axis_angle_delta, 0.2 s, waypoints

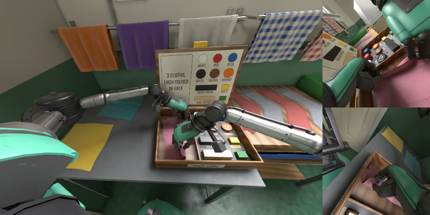R 371 71 51, 6 -11 -99, -37 92 -13, 0, tips 17 46 121, 21 61 126, 4 58 125, -12 53 122, -28 55 109. L 522 131 49, 6 -15 -99, -37 92 -16, 0, tips 16 -47 121, 21 -60 125, 4 -55 124, -13 -54 122, -28 -55 109. Base. Head 26 35. Camera 138 38 492, 65 36 -67, 43 -90 -6

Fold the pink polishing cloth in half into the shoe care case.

right position: 0.4 -0.8 -1.0; rotation: -0.91 -0.42 0.00 1.0; thumb: 0.1 1.5 -0.7; index: -0.2 -1.4 -0.5; middle: 0.0 -0.7 -0.3; ring: 0.0 0.0 0.0; little: 0.0 0.1 0.0
left position: 0.4 -0.8 -0.9; rotation: -0.91 -0.42 0.00 1.5; thumb: 0.1 -1.5 -0.7; index: -0.1 1.4 -0.5; middle: 0.0 0.4 -0.2; ring: 0.0 0.0 0.0; little: 0.0 0.0 0.0
base: 0.0 0.0 0.0
